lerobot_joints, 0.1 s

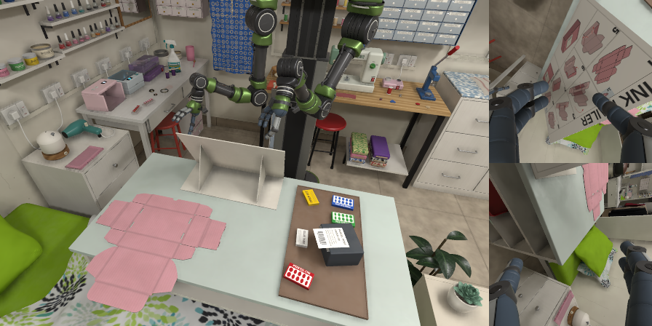R joints 51 -5 123 11 -104 -33, 431 -510 432, 82 -20 -54, 52 -13 84, 126, tips 0 -75 146, 12 74 147, -12 74 147. L joints -29 33 107 -18 -103 -125, 588 -74 592, 8 -39 -92, 90 43 -10, 59, tips 0 39 146, 12 -37 147, -12 -37 147. Torso joints 609. Base. Camera 1480 81 1156, -75 -20 -63, -27 96 2
{"right_j1.pos": 51.2, "right_j2.pos": -5.2, "right_j3.pos": 123.4, "right_j4.pos": 11.0, "right_j5.pos": -103.7, "right_j6.pos": -33.1, "right_grip.pos": 100, "right_thumb_x.pos": 0.0, "right_thumb_y.pos": -75.0, "right_thumb_z.pos": 145.5, "right_index_x.pos": 11.5, "right_index_y.pos": 73.7, "right_index_z.pos": 146.7, "right_middle_x.pos": -11.5, "right_middle_y.pos": 73.7, "right_middle_z.pos": 146.7, "left_j1.pos": -29.2, "left_j2.pos": 33.0, "left_j3.pos": 106.9, "left_j4.pos": -17.6, "left_j5.pos": -102.9, "left_j6.pos": -125.4, "left_grip.pos": 47, "left_thumb_x.pos": 0.0, "left_thumb_y.pos": 38.8, "left_thumb_z.pos": 145.6, "left_index_x.pos": 11.5, "left_index_y.pos": -37.4, "left_index_z.pos": 146.8, "left_middle_x.pos": -11.5, "left_middle_y.pos": -37.4, "left_middle_z.pos": 146.8, "t1.pos": 609.5, "forward.pos": 0.0, "left.pos": 0.0, "turn_left.pos": 0.0}

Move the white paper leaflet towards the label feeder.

{"right_j1.pos": 51.2, "right_j2.pos": -5.2, "right_j3.pos": 123.4, "right_j4.pos": 11.1, "right_j5.pos": -103.7, "right_j6.pos": -33.1, "right_grip.pos": 100, "right_thumb_x.pos": 0.0, "right_thumb_y.pos": -74.8, "right_thumb_z.pos": 145.6, "right_index_x.pos": 11.5, "right_index_y.pos": 73.6, "right_index_z.pos": 146.8, "right_middle_x.pos": -11.5, "right_middle_y.pos": 73.6, "right_middle_z.pos": 146.8, "left_j1.pos": -34.6, "left_j2.pos": 42.3, "left_j3.pos": 93.7, "left_j4.pos": -21.0, "left_j5.pos": -91.9, "left_j6.pos": -137.1, "left_grip.pos": 47, "left_thumb_x.pos": 0.0, "left_thumb_y.pos": 38.8, "left_thumb_z.pos": 145.7, "left_index_x.pos": 11.5, "left_index_y.pos": -37.7, "left_index_z.pos": 146.9, "left_middle_x.pos": -11.5, "left_middle_y.pos": -37.7, "left_middle_z.pos": 146.9, "t1.pos": 609.4, "forward.pos": 0.0, "left.pos": 0.0, "turn_left.pos": 0.0}
